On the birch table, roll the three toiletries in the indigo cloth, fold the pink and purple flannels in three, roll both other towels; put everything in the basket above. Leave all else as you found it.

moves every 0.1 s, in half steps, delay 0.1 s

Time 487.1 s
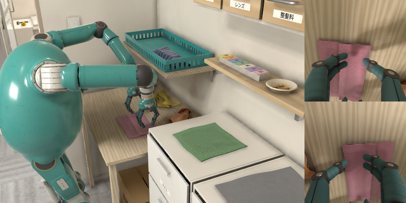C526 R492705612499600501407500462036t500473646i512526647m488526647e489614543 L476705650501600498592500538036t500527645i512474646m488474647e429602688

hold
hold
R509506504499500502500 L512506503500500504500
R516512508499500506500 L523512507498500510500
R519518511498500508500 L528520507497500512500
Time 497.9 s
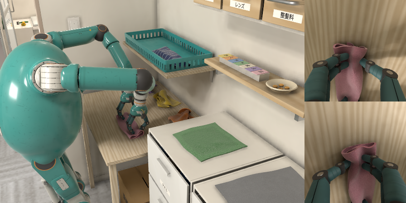C526 R477712606486599496408486463019t500484641i512520644m488520644e488618542 L462712643487599493591515538018t500515641i512481644m488481644e430605686

R499502497499500502500i500492499m500491499 Lt500493499i500508499m500508499
R498502499t500507499i500493499m500492499 L498502499t500494499i500507499m500507499
R498502499499500502500t500507499i500493499m500492499 L498500499499500502500t500494499i500507499m500508499
Rt500507498i500493499m500492499 L497502501t500493498i500507498
R499504497499500502500t500508498i500492499m500492499 L497502501499500502500i500507499m500508498
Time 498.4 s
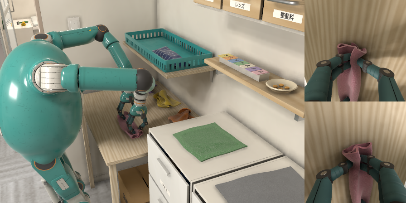C526 R477712605484599495409484463010t500488642i512515644m488515644e488619542 L462712642485599492591517538009t500512642i512486644m488485645e430606686

Rt500509497i500491498m500491498 L497502501t500492497i500508498
L497504501499500502500m500508497
R499504497499500502500t500510496i500491497 Lt500491497m500509497
Rm500491497 L497502501
hold
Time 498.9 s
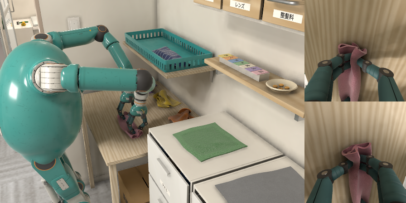C526 R476712605483598495409482463009t500488643i512514645m488514645e488619542 L462712642484598491591518537008t500511642i512487644m488486645e430606687

L497504501499500502500i500508498
R497506496
R497506496499500502500
Lm500509497
L497504501501500503500
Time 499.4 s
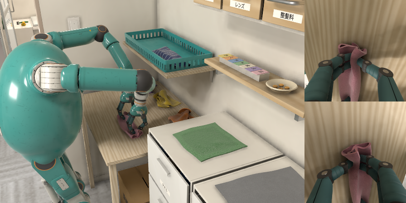C526 R476712605482598495409481462009t500488643i512514645m488514645e488619542 L461712642484598491591519537008t500511642i512487645m488486645e430606687

Lt500490496
Li500508497
hold
R499504497
R499500497500500496500 L497500501502500496500
R499496497502500492500 L497494501503500493500
R501486498502500492500 L498486499504500491500
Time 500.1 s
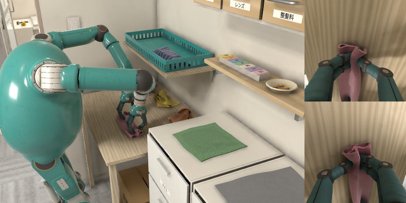C526 R476712605485599496409484462009t500488643i512514645m488514645e489618542 L461711642485599492591516537008t500511643i512487645m488486645e430605687

R503478499503502493500 L498478499504500491500m500510497
R502472501504502491500 L500472500502500492500
R500468500504500491500t500510496m500492498 L499470502503500493500t500490496i500509497
R502460501504500491500 L497460501504498491500
R501448503507500490500e503456488 L499448502505500489500
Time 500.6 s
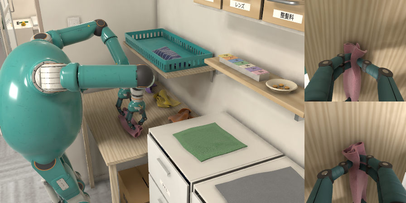C526 R477703605493600499407493463008t500487643i512513645m488513645e489612539 L461703642494600496592507538007t500512643i512488645m488487645e428596688

R499436502507500490500t500511495i500491497m500491497 L499436502505500489500e485438499
R499428502507500490500 L499428502507500490500
R498424504507500490500 L501424503507500490500
R496432503507500490500 L501432503505500489500t500489495
R499448502507500490500 L501448503505500489500
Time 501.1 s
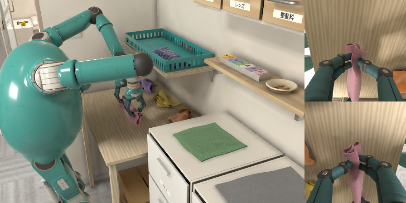C526 R477684606503600507407506462008t500487643i512512645m488512645e489598534 L461684643505600501592495538007t500512643i512488645m488487645e422579688

R502466501506500492500t500512495 L499466502504500491500
R500484500504500495500 L500484500503500495500m500509497
L500494500t500488495
hold
Lm500509497
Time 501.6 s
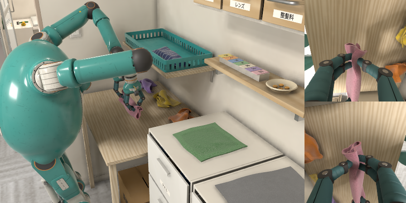C526 R477679606507599510408511463008t500487644i512512645m488512645e489595532 L461679643510599503592490538007t500512644i512488645m488487645e420575688

Li500509497
L500502500
hold
Lm500510497
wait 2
R498510499498498504500 L498510499498500504500t500487495m500510496
R496526498493498510500 L497526496495500511500
